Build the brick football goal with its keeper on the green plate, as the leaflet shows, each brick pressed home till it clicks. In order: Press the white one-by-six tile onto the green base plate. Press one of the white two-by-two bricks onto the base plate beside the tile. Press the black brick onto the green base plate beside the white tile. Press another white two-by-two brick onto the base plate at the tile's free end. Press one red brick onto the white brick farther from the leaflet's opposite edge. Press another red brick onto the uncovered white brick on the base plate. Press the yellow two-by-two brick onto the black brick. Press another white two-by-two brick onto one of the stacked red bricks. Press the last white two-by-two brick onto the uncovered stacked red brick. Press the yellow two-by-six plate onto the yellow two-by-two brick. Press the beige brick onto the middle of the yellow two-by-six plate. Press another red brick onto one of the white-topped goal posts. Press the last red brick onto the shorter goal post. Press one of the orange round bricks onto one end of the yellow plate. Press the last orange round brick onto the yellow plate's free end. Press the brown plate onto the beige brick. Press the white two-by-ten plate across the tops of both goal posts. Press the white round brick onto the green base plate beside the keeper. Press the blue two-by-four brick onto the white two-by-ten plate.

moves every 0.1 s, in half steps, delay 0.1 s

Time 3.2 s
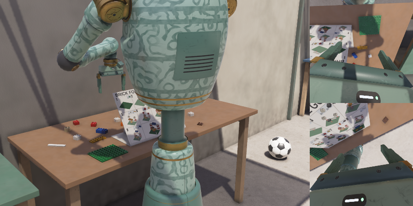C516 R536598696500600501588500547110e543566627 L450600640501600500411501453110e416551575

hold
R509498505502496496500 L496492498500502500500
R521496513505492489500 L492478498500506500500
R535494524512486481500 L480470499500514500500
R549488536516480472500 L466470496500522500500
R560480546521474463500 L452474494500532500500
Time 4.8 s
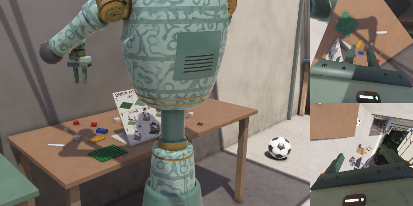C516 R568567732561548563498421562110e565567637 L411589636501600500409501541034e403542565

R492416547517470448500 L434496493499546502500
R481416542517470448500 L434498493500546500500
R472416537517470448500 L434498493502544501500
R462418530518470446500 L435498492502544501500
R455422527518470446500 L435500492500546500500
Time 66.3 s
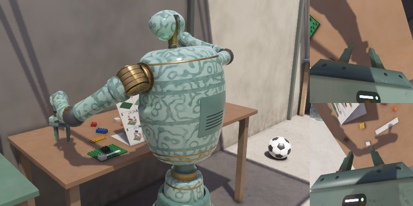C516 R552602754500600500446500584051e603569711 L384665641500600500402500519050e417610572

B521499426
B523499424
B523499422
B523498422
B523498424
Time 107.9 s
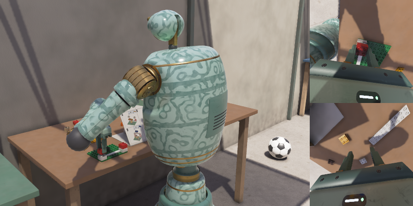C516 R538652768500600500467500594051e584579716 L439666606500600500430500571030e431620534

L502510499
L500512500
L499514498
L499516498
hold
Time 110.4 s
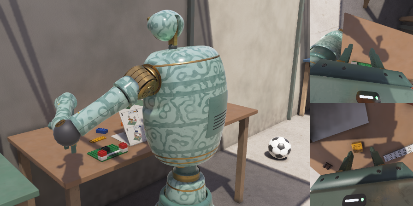C516 R536667753500600500439500580051e587580714 L407653578501600500429500571050e428604509

L490498490
hold
hold
R504506492
R508512487500502500500
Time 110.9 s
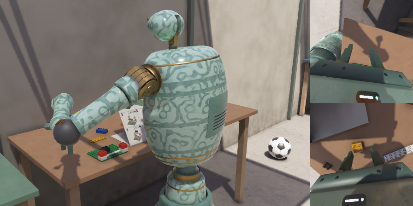C516 R536667753500600500439500580051e587580714 L406652577500600500429500571050e428603508

R507512485
R505514489498502501500
R503522493
R500528497
R500520500
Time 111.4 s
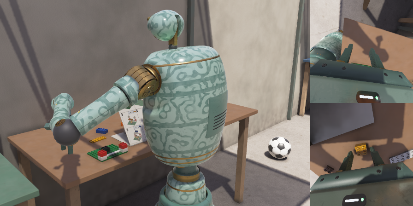C516 R537673751500600499441501580051e588581714 L406652577500600500429500571050e428603508

R500512500
hold
hold
R500498500502500499471
R500500500
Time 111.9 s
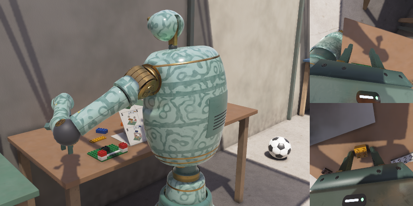C516 R537675751500600499441500580051e587583714 L406652577500600500429500571050e428603508

hold
hold
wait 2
R502484499
R502466499
R500444500
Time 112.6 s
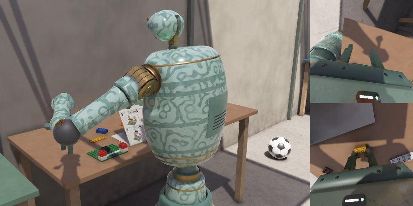C516 R537673751501600500440500580031e587582714 L406653577500600500429500571050e428603508

R498426501
R498412501
R498400501498500501500
R494396502
R490394503
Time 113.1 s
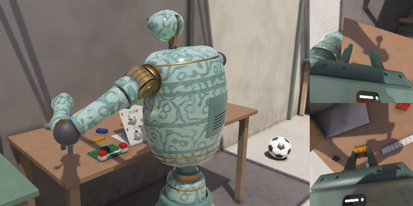C516 R536647751500600500441500580031e594572712 L406652577500600500429500571050e428603508

R486396505500498500500
R480398507
R471402511499498498500
R456408514499496498500
R436428521500494500500
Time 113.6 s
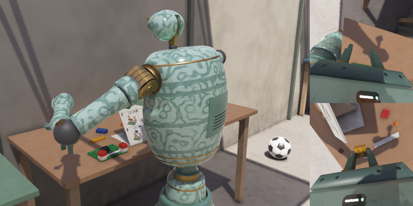C516 R531622753500600500439500579031e593570713 L406652577500600500429500571050e428603508

R421450524500494500500
R427472522500494500500e420508525
R443488516
R467482502503498500500
R488472484
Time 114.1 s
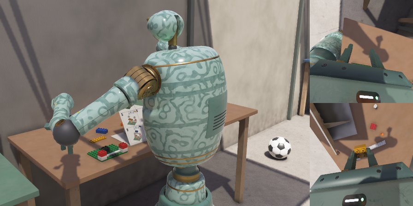C516 R514612758500600499436501577031e574573719 L406653577500600500429500571050e428603508

R497466461
R496466439498498501500
R491470418
R489472405
R483478397
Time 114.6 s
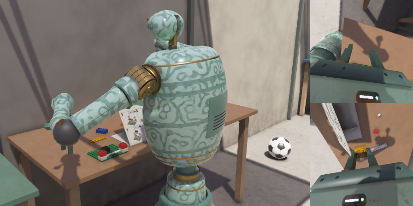C516 R511603740499600501435499576031e577569719 L406652577500600500429500571050e428603508

R480486396497498500500
R477492396
R473494397497498500500
R469496397 L500498500
R466500397
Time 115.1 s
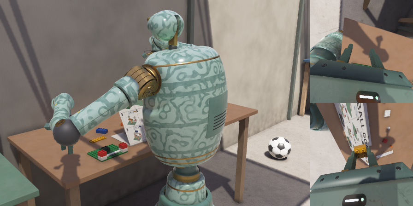C516 R504600712499600501434499575031e572567720 L406652577500600500429500571050e428603508

R461504397499498498500
R458508400
R455510402498498501500
R452514404
R448516407
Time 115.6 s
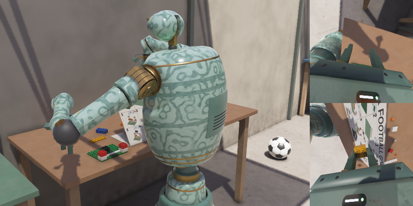C516 R492603686500600501433499574031e552565721 L406652577500600500429500571050e428603508

R445520409497498500500e398508484
R442524411e399516479
R440530415498498501500e399518469
R439532418e404520462
R436536420e407526456
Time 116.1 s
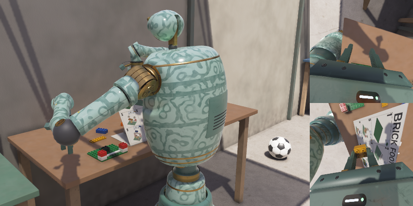C516 R476610662500600501431500573031e524568714 L406652577500600500429500571050e428603508

R434542424498498501500e414534451
R433546427e422540445
R434552432
R436558435
R438564441
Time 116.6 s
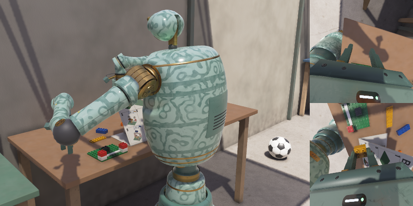C516 R459621645501600501431500572031e506575702 L406652577500600500429500571050e428603508

R440572447500498503500
R445580453e470572440
R451584459e480576441
R460592467
R469594473
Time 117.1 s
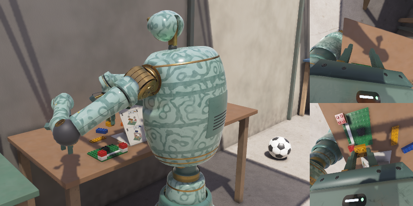C516 R444642633501600501430500572031e496592685 L406652577500600500429500571050e428603508

R480586482
R489574488
R495556493498500501500
R498538497
R500522500
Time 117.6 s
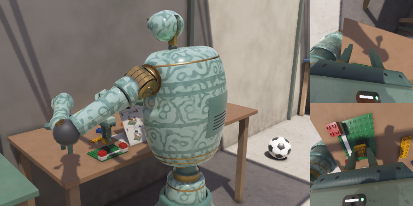C516 R440663630500600500430500572031e496606675 L406652577500600500429500571050e428603508

R502514499
hold
R502502499
hold
hold
hold
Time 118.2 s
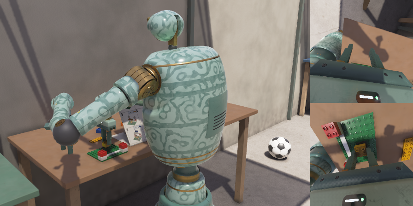C516 R440665630500600500430500571031e497607674 L406652577500600500429500571050e428603508

R498500501498498504500
R496502501495498506500
R496502501495500506500
R497502500493500505500
R497502500
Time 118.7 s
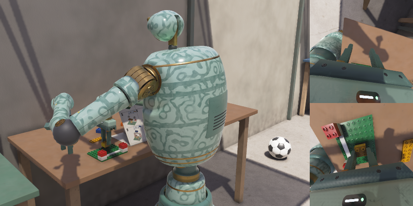C516 R439665630496600497430500571031e498608675 L406652577500600500429500571050e428603508

hold
hold
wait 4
R500502500
R500506500
R502508499
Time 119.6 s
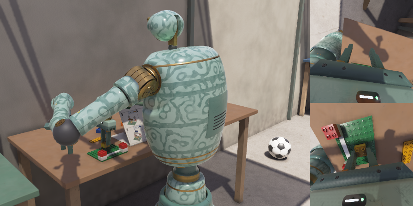C516 R439666630496600495429500571031e499609675 L406652577500600500429500571050e428603508

R502508499
R503510500
R503512500500500500500
R503512500
hold
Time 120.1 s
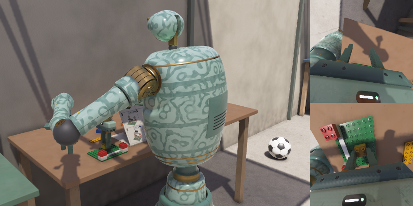C516 R439668630495600495429500571031e500610675 L406652577500600500429500571050e428603508

hold
R503502500 L496502512500494500500
R503498500500500500520 L494504526500486500500
L493502542500480500500
R500496500500500497500 L489500554500474500500
R501488502505500494500 L487502568501466502500
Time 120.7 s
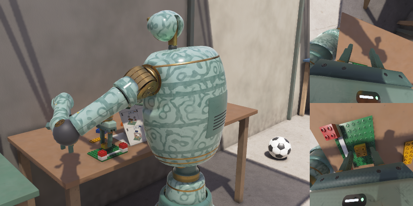C516 R439667630495600495429500571051e500610676 L405653582501600500423501564050e426605513

R502480503509500491500 L486506576501462502500
R503470500507500493500 L485508579500460500500
R503460500 L485510579500460500500e493516583
R504444502 L485514579501460502500
R508428504 L487522575501460502500
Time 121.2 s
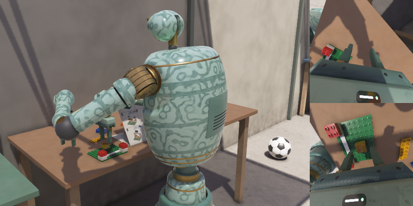C516 R439659630500600500430500571051e496603676 L400655605501600500404501529050e422610539

R513412508 L489528564500468503500
R518400512e494442533 L492534547501476502500
R527398517 L495532528501486502500
R535400522 L498526511501494502500
R543404529 L501514502
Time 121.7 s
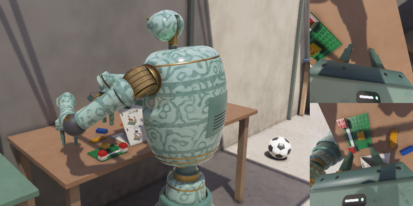C516 R444634634499600500430500571051e495586686 L398664618501600499400501506050e424612551

R549408534
R555414539
R560420543e542438551
R565428550e553446553
R568434554e560448553
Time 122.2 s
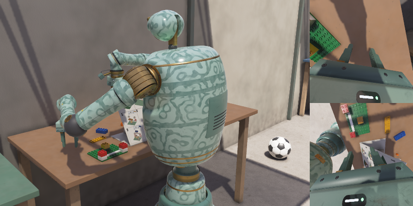C516 R459610644499600500430500571051e505568701 L398665619500600500400500506050e425612551

R571440558e569452552
R570446561e576458549
R574452565e587464546 L500498500
R574458570e593472541
R572464574502498499500e600478537
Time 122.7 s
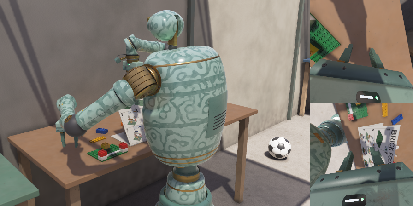C516 R476597659499600500430500571051e522559712 L398665619500600500400500506050e425613551

R572470577e605486531
R571476579e611494524
R571482582e614494515
R569490583e613500508
R566494586e608504499
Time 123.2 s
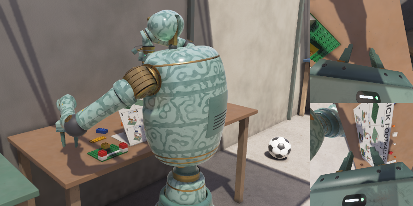C516 R496589680499600500429500570051e552556720 L398665619500600500400500506050e425613551

R563498588e602510488
R559504590
R558512591
R555516594
R553520595
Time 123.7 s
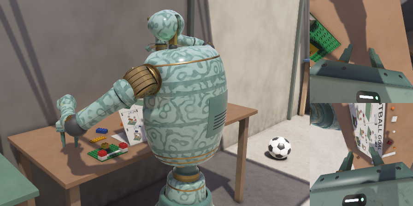C516 R513590704499600499429500570051e579560718 L398665619500600500400500506050e425613551

R550526594
R546534595
R543540595
R539546593
R535552590
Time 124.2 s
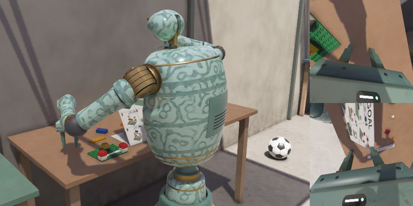C516 R525598729500600499429500570051e592565713 L398665619500600500400500506050e425613551

R533558587
R530564584
R527572579
R522578573
R519586565
